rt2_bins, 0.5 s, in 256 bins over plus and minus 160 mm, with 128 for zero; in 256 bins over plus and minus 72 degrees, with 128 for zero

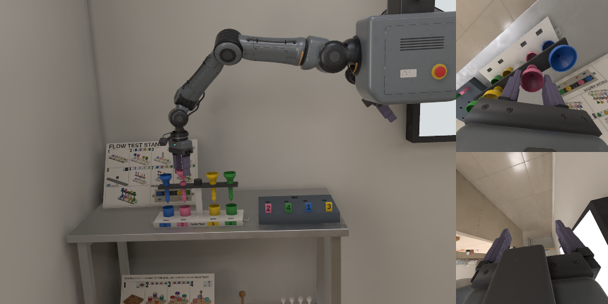R 214 -22 367, -11 -57 -81, 98 -18 0, 94. L 202 783 200, 0 0 -100, 76 65 0, 44. Camera -1440 618 606, 98 -1 -20, -2 -100 -5

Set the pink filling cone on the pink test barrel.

0 128 128 128 128 128 128 0 128 128 119 128 128 128 152
